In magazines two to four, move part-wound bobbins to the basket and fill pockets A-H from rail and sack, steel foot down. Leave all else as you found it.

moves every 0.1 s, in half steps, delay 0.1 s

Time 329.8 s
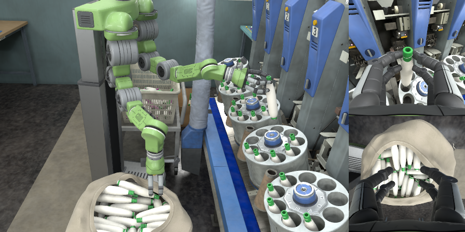C530 R487698454500600500511500401057t519463647i518537646m482536646r482463647e454640524 L600616523595510471469512406013t519515645i518487645m482482646r482519646e493633599

R418500537499502508500 L523568507
R406508545499502508500e483504532 L525576508e510538502
R404516543500502511500 L523570507
R408530540498502510500 L524574504
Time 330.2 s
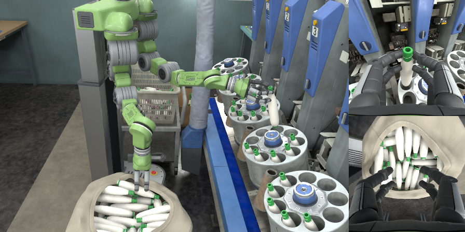C530 R468700463494600500509500400057t519463647i518537646m482536646r482463647e448642536 L605631524595510471470512406013t519515645i518487645m482482646r482519646e495639600

R412544535500502511500 L527578503
R421558530499502513500 L527580503
R429568525499502513500 L527580503
R438578520499502513500 L527576503
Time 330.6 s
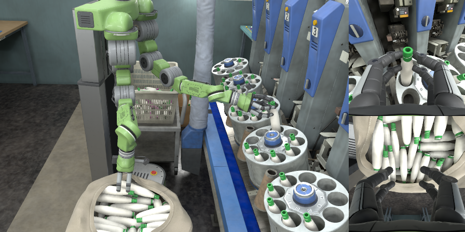C530 R450712469487599500508501400057t519463647i518537646m482537646r482463647e445647546 L612650524595510471470512406013t519515645i518487645m482482646r482519646e499644599

R447584513497502512500 L524570504
R458588508498502510500 L518558503
R467586506499502508500 L514542503
R475576503498500506500 L507520503
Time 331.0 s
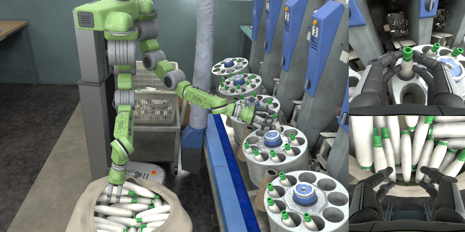C530 R440731471479598500506501400057t519463647i518537646m482537646r482463647e446654547 L617663524595510471470512406013t519515645i518487645m482482646r482519646e503646597

R484562502497500503500 L501506503
R491532501
R497510501
hold
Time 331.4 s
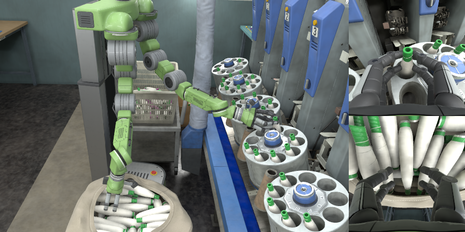C530 R438740471478598499506500400057t519463647i518537646m482537646r482463647e446657546 L617664524595510471469512406013t519515645i518487645m482482646r482519646e503646597

hold
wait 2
Re500544506 L497496503
Re500544506 L497494503
R498498499
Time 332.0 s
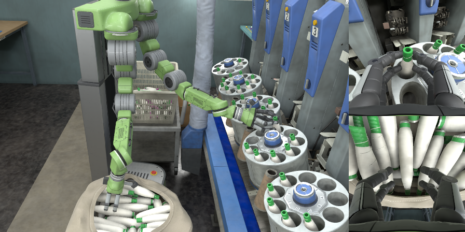C530 R438740471478598499506500400057t519463647i518537646m482537646r482463647e446657546 L617664525595510471469512406013t519515645i518487645m482482646r482519646e503646597

hold
hold
hold
R490534498501500503500t500505500i500495501m500495501r500505500 Lt500495498i500507497m500512496r500488496
R483566495 Lt500501500i500501500m500501500r500499500
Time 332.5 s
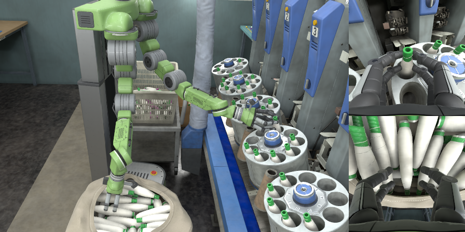C530 R438741471478597498506500400057t519463647i518537646m482536646r482463647e446658545 L617664525595510471469512406013t519515645i518487645m482482646r482519646e503646597

R484562496t500505500i500495500m500495500r500505500 Li500499500m500499500r500501500
R490540498i500498499m500498499 Lt500501500i500499500m500498500r500501500
R495520502t500507498i500491498m500491498r500509498 Lt500502500i500498500m500498500r500501500
Rt500508498i500493500m500491498r500510498 Lt500503500i500498500m500498500r500502500
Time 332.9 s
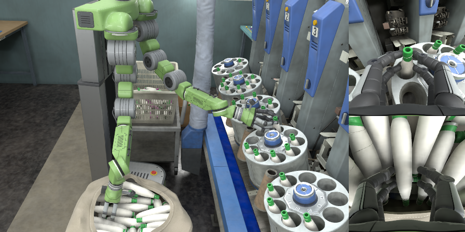C530 R435751469477597498506500400046t519467647i518530645m482531646r482467647e446661542 L617664525595510471469512406017t519517645i518485645m482480646r482522646e503646597

Lt500506501i500491501m500495500r500506500
Rm500496499 Lt500506501r500504500
Rt500505499i500493500r500507498 Lt500505501i500492501m500496500
Rt500506499i500493500m500497499r500508498
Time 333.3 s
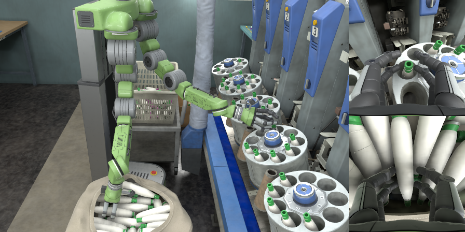C530 R435751470478597498506499400039t519471646i518526644m482523645r482472646e446661542 L617664525595510471469512406030t519523646i518477646m482475647r482526646e503646597

L499500497t500502500
R498512504t500504499i500499501m500499500r500505499
Rt500502500i500505502m500501501r500501500 Lt500501500
Rt500500501i500506502m500502501r500500501
